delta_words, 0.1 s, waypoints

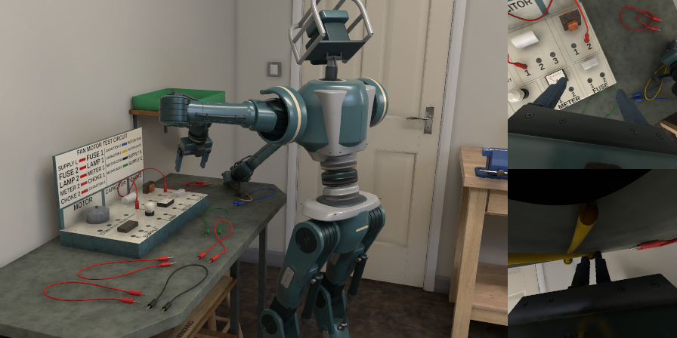R -97 686 2238, -32 49 81, -93 0 -37, 11. L -223 515 1867, -24 90 36, 83 0 56, 90. Base. Camera 701, 0 27 96, 100 -1 0

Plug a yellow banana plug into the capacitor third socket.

R right 1 up 2 away 1 tipaway 0 close 11 L right 1 away 2 B500500500
